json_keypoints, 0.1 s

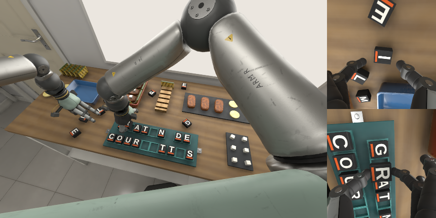R 473 128 69, 17 6 -98, 93 -35 14, 35, tips 0 -28 145, 23 78 145, 0 25 146, -23 78 145. L 571 381 54, -3 -5 -100, 41 91 -6, 57, tips 0 38 145, 23 -102 129, 0 -37 147, -23 -101 131. Base. Camera 129 -6 640, 58 -8 -81, -13 -99 0
{"right": {"points": [453.2, 120.7, 186.7, 447.7, 137.3, 64.8, 498.7, 118.3, 72.3], "thumb": [0.0, -28.1, 144.6], "index": [23.0, 78.2, 144.6], "middle": [0.0, 24.6, 146.3], "ring": [-23.0, 77.7, 145.2]}, "left": {"points": [574.4, 387.2, 173.4, 586.7, 416.7, 51.4, 555.4, 346.1, 55.7], "thumb": [0.0, 38.1, 144.7], "index": [23.0, -102.2, 129.1], "middle": [0.0, -36.9, 146.8], "ring": [-23.0, -100.6, 131.0]}, "base": [0.0, 0.0, 0.000]}

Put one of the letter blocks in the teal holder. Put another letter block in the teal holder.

{"right": {"points": [452.4, 122.3, 184.3, 454.5, 136.2, 63.5, 491.4, 123.2, 69.1], "thumb": [0.0, -18.3, 142.0], "index": [23.0, 78.1, 144.6], "middle": [0.0, 11.0, 142.3], "ring": [-23.0, 77.8, 145.1]}, "left": {"points": [574.5, 388.0, 172.8, 587.4, 418.0, 50.9, 555.1, 347.0, 55.1], "thumb": [0.0, 38.5, 144.7], "index": [23.0, -102.3, 129.0], "middle": [0.0, -37.4, 146.8], "ring": [-23.0, -103.2, 128.4]}, "base": [0.2, -0.2, 0.000]}
